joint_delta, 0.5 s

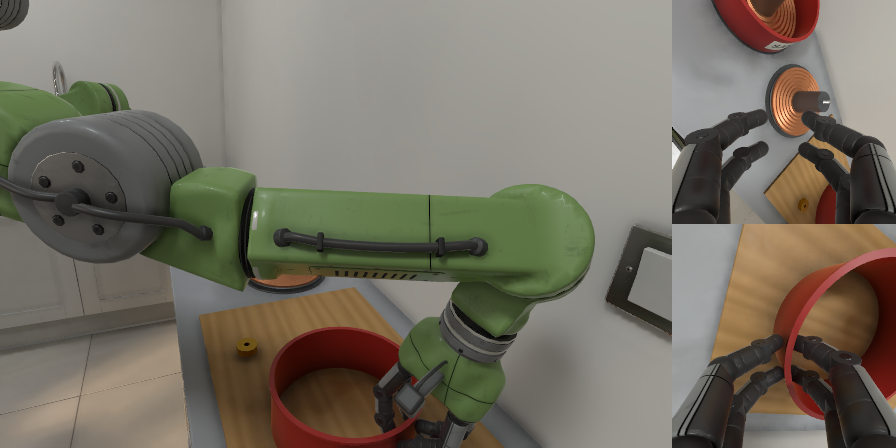R joints 21 41 22 29 143 130 -5, 596 -348 944, -12 23 -97, -46 85 26, 1, tips 18 -8 148, 18 9 147, -18 9 147, -18 -7 146. L joints -8 -66 57 120 18 -83 -169, 401 177 1028, 66 0 -75, 70 -36 61, 32, tips 18 24 146, 18 -24 146, -18 -24 146, -18 24 146. Torso joints 795. Base. Camera 398 -603 1293, 32 88 -36, 94 -32 7

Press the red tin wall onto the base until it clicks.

R480455576513458571480499t500540465i500446442m500445440r500553446 L501499499501500501499501t500500500i500500500m500500500r500500500 B500500500
